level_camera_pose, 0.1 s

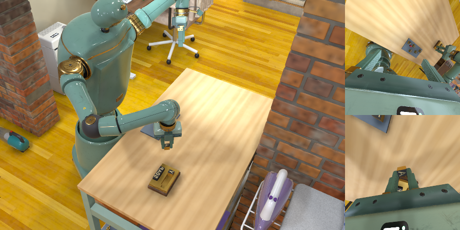R 23 1101 946, 1 100 1, 99 -1 13, 23. L 80 875 1397, 4 92 -38, -12 -38 -92, 110. Base. Camera 1185, 3 70 72, 100 -4 0
R506775486501600501599499513023 L520719599504592462488462408110 B500500500

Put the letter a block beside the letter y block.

R507775472501600500599499486000
